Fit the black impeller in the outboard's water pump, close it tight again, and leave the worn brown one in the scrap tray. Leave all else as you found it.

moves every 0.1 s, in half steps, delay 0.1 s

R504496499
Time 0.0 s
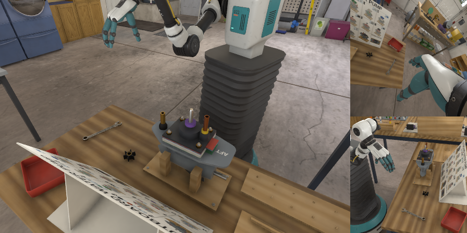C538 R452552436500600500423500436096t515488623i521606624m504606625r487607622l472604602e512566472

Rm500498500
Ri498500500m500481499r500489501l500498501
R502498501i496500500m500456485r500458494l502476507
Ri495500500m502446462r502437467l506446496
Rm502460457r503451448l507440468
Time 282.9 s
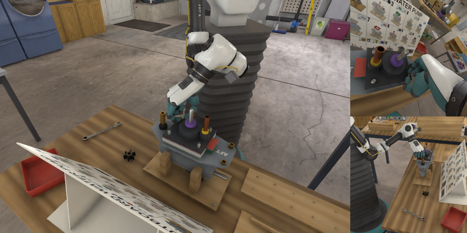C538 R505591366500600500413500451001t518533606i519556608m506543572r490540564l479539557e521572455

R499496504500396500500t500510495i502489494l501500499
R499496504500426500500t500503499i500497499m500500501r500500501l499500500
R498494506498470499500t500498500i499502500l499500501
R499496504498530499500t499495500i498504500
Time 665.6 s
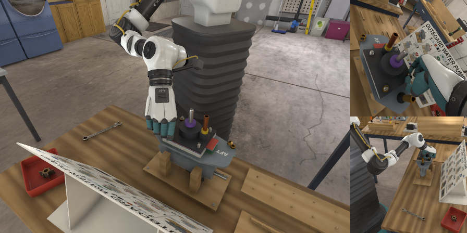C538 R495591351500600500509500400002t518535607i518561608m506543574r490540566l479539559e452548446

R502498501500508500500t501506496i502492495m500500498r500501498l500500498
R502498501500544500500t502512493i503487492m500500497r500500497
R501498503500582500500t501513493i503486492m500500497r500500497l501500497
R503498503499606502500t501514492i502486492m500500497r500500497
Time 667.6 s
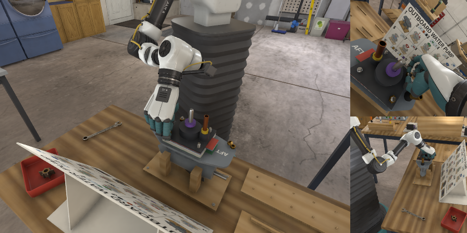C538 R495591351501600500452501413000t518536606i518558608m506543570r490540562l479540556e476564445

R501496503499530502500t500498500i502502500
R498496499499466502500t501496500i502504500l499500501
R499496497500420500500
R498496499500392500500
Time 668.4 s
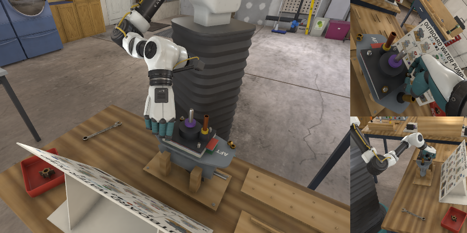C538 R494591351500600500509500400005t518532607i518559608m506544574r490540566l479539560e453548446

R506498502500506500500t500507497i501494496m500500498r500501498l500500498
R505498504500542500500t501512494i502489493m500500497r500500497
R503498503498582499500t502514493i503486492m500500497l500500497
R505496504498608499500m500500497r500500497
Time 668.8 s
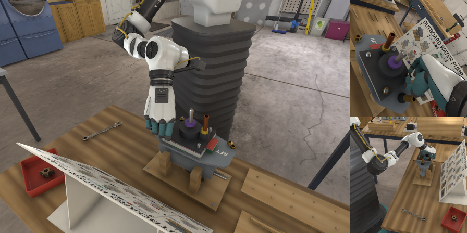C538 R494591351500600500486500401001t517535605i518558607m506544571r491540564l479539558e460556446

R505496504499610502500t501511495i502490494
R506496502501578503500t500504498i501497498m500500501r500500501l500500501
R504496499499532502500t500498500i500501500
R503496499500468500500t501496500i500503499
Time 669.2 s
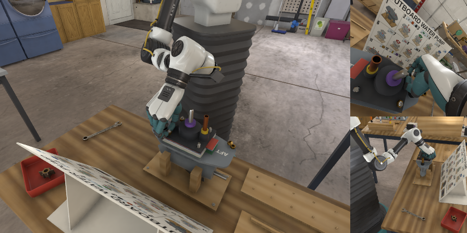C538 R495591352500600500439500421002t516535605i518559608m506543571r491540564l479539557e481566444

R501498498500420500500
R498498499500392500500
R502496501500392500500t500504501i500496501m500500503r499500502l500500502
R504494501500422500500t500499501i500496501
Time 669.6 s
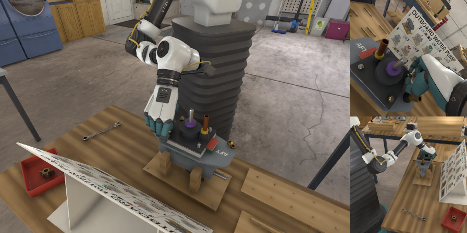C538 R494591351499600500493500400005t517532606i518561607m506543572r490540564l479539558e458554446

R506496502501462498500i500496501
Rt501504498i501496497m500500499l501500499
R506498502501506498500t501511495i502491494m500500497r500500497l501500497
R503498503498542499500t502515493i503487491m500500497
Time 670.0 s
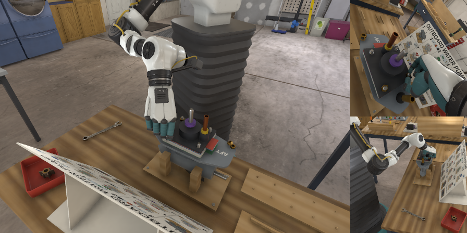C538 R495591351500600500509500400001t518535605i518559608m507543573r490540565l479539558e453548446

R503496503498582499500m500500497r500500497l501500497
R503498503499610502500t501514493i503485491m500500497r500500497
R503496503499610502500t501510495i502489494
R503498503499576502500t500503498i501496498m500500501r500500501l500500501
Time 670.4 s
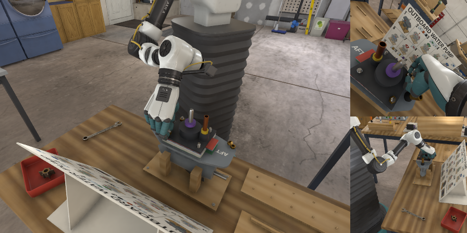C538 R495591351500600500452500412001t518536606i518559608m507544569r490540561l479540555e476564445

R504498501500530500500t500499500i500501500m500500502
R500498500502468501500t500496501i499503499
R499498497500422500500t500497500
R498498499500394500500i500502500
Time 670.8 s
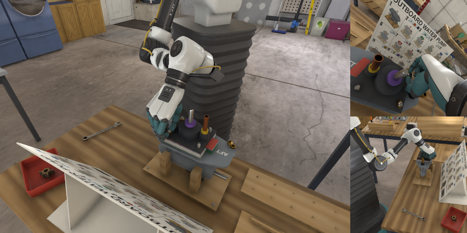C538 R495591351500600500458500409005t518532606i518562607m507543571r490540563l479540557e473563445

R502496501500392500500t500499499
R504494501500424500500
Rt500501500
R506496500t500500501i499502500m500500501r500500501l500500501
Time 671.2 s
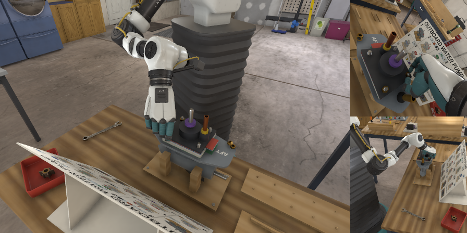C538 R494591351500600500508500400006t518532605i518562608m507543571r490540563l479540557e453549446

Ri499501500m500500502r500500502l500500502
Rt500499501m500500503
Rr500500502
Rt500505501i501495500r500501501l500500501
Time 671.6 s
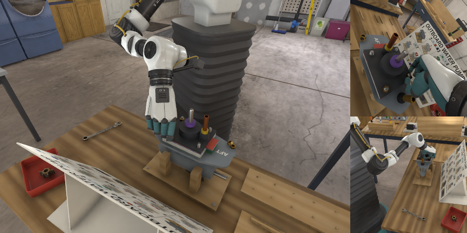C538 R495591351500600500508500400007t518531606i518564608m507543574r490540565l478540558e453549446

R502498501500498500500t500505500
R502498501500496500500i501495500
Rt500500498i500497498
R502498501500506500500t501506496i501492495m500500498r500500498l501500498
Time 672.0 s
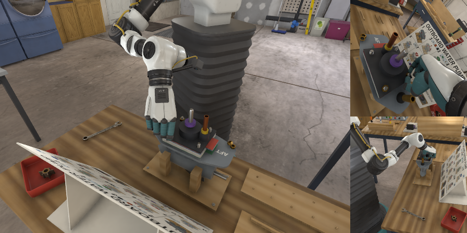C538 R495591351500600500510500400003t518534607i518560608m507543574r490540566l478540559e452548446

R501498503500542500500t501512493i502487492m500500497r500500497
R503498503500582500500t502513493i503487492m500500497r500500497l501500497
R503498503500608500500t502515492i503486492m500500497r500500497
R505498504500610500500t502511495i502489495
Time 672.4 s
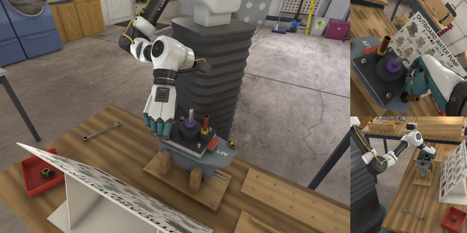C538 R494591351500600500468500405002t517535606i520559607m507544570r490540562l479540556e468560446

R506498502499576502500t501504498i499496498m500500501r500500501l500500501
R506498502501530503500t501498500i499502500
R503498499501468503500t502496501i499504500
R501498498500420500500i499503500
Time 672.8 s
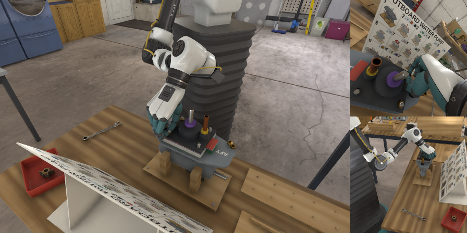C538 R495591351500600500445500417004t517533606i518561607m507543571r490540563l479540557e479565444

R498498499500392500500t500498500
R499496502500390500500t500505500i500496500m500500503r500500503l500499503
R502496501500422500500t500501500
R504496499499460497500t500499500i500496500l500500502
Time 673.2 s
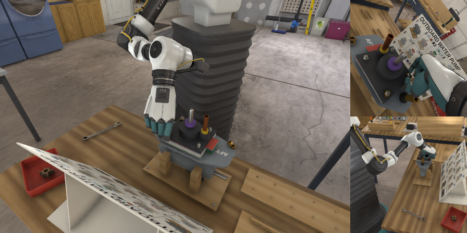C538 R494591351499600500500500400003t518534606i518560608m507543573r490540565l479539559e459554446

Rt501503498i501496498m499500500r500500499l500500499
R506496502500506500500t501510495i502491495m500500497r500500497l501500497
R503496503500544500500t502515493i503487492
R503496503500582500500t501511494i502489493m500500497r500500497l501501497
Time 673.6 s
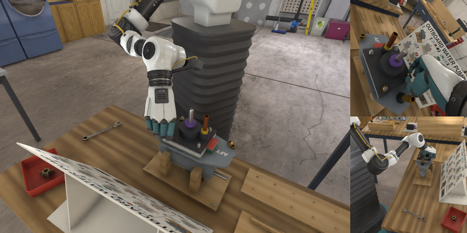C538 R494591351500600500507500400002t518535606i519559608m506543572r490540564l479539558e453548446

R505496504500608500500t501513493i501487492m500500497r500500497
R505498504499610502500t501510495i500489494r500500498
R506496502499578502500t500503499i501496498m500500501r500500501l500499501
R504496501499530502500t500498500i501501500r500500502
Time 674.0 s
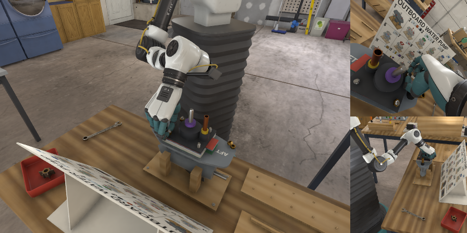C538 R495591352500600500441500419001t518535606i521559608m506543569r490540561l479539556e480565444

R501498498500468500500t500496500i501503500
R499498497500420500500i501503500
R498496499500392500500
R501496503500392500500t500504501i498498500m500500504r500500503l500500503
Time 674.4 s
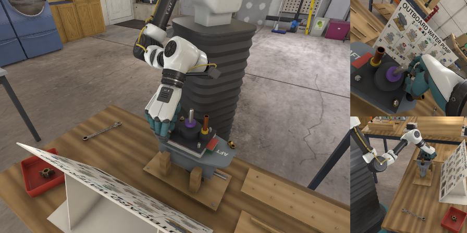C538 R494591351500600500476500403006t518531606i522562608m506543571r490540563l479539557e465559446

R504496501500424500500i497495500
R506496500500460500500
R506496500501490498500t500501498i499498498
R504498501501506498500t501507495i501493495m500500497r500501498l500501498
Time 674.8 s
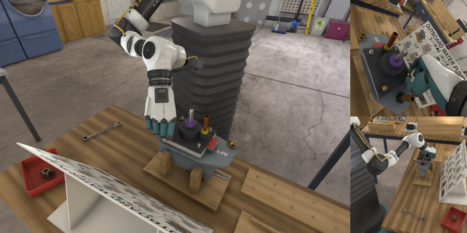C538 R495591351500600500510500401003t517534607i518560608m506543575r490540566l479539560e453548446

R503498503500544500500t502513492i503488492r500500497l501500497
R501498503500582500500t502513493i503486492m500500497l501501497
R503498503500608500500t502514493m500500497r500500497l501501497
R505498504499608502500t502511495i500488494l500500499
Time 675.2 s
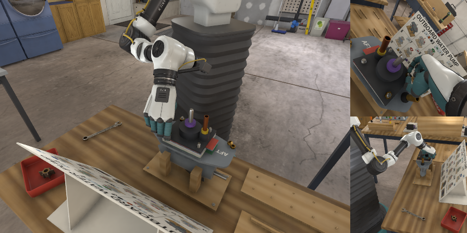C538 R494591351501600500468500405001t516535606i520558607m506543571r491540562l479540556e468560446

R506498502499578502500t502504499i501497499m500500501r500500501l500499501
R504498501499532502500t501499500i501502501
R503498499500468500500t501496501i501504500
R501498498500420500500
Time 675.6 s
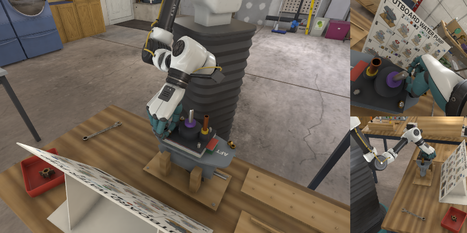C538 R495591351500600500445500417003t517534606i520561608m506543571r491540563l479539557e479565444

R498498499499392502500
R500496500500392500500t501505500i498496501m500500503r499500503l500500503
R502496501500422500500t501501500
R504496501501462498500i499495500
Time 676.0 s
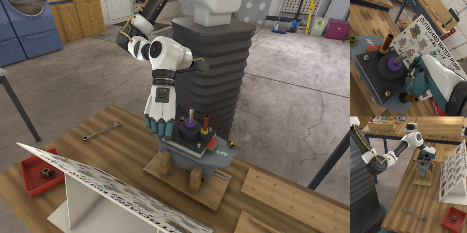C538 R494591351500600500505500400003t517534607i518560609m506543574r490540566l479539559e454550446

Rt500502498i500497498
R506498502500506500500t501508496i502492495m500500497r500500497l500501498
R503498503500542500500t502514493i503487492l501500497
R501498503500582500500t502514493i503486492m500500497r500500497l501500497
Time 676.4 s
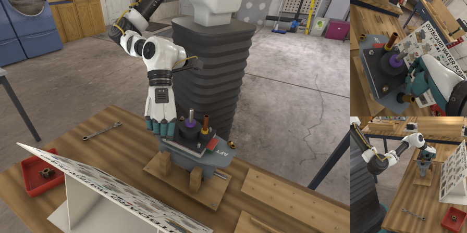C538 R494591351500600500502500400002t518535606i520559608m506543572r490540564l479539558e455551446

R503498503500608500500t502515492i501485491m500500497r500500497l501501497
R505498504499612502500t501511494i500488493l500500498
R505496504499578502500t500503498i502496498m500500501r500500501l500500501
R504498501499532502500t500498500i503501500
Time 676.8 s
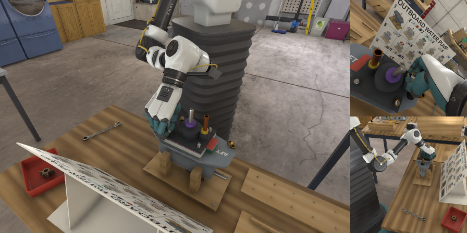C538 R495591352500600500445500416001t518536606i518559608m507543569r490540561l479540555e475564445

R501498498500468500500t500496500i503503500
R501498498500420500500t500496501i502504500
R498496499500392500500t500498500
R499496502500392500500t500499500
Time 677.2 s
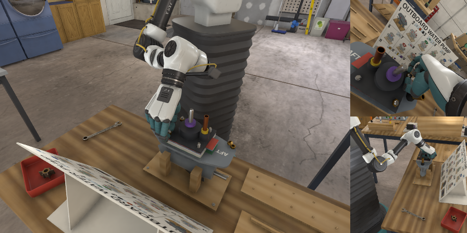C538 R495591351500600500467500406006t518532606i522562608m506543571r490540563l479539557e473563445

R503496503500426500500t500501500
R506496502
hold
R504496499500498500500
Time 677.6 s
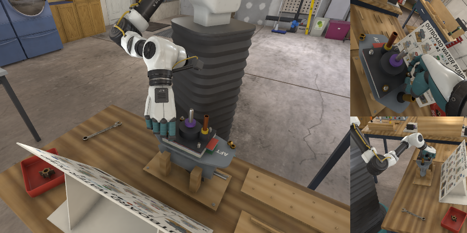C538 R495591351500600500508500400006t518532606i522563608m506543571r490540563l479539557e453549446

Rt500499500i499501500m500500501r500500501l500500501
Ri498501500m500500502r500500502l500500502
Ri497500500m500500502
Rt500505500i498495499m500500502r500500502
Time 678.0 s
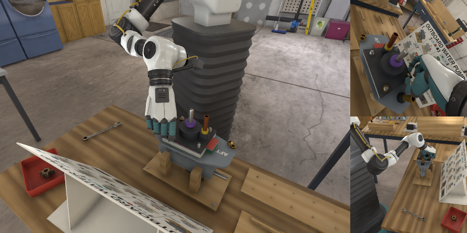C538 R495591351500600500508500400007t518531606i520564608m506543573r490540565l478539559e453548446

R502498501500496500500t500505500i499495500
Ri500495500
R502498501500500500500t500500499i500498499
R502498501500524500500t501506496i501492495m500500498r500501498l501500499
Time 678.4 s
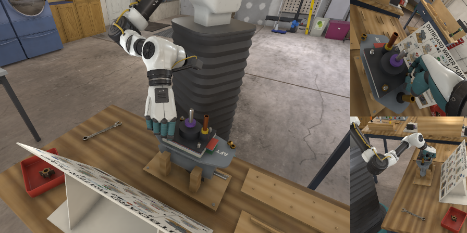C538 R495591351500600500510500400002t518534606i519560608m506543574r490540566l478539559e452548446

R501498503500564500500t501511493i502488492m500500497r500500497l501500497
R503498503500596500500t502513493i503487492m500500497r500500497
R505498504500614500500t502515492i503486492m500500497r500500497l501500497
R508498503499594502500t501507496i498492496m500500499r500500499l501500500
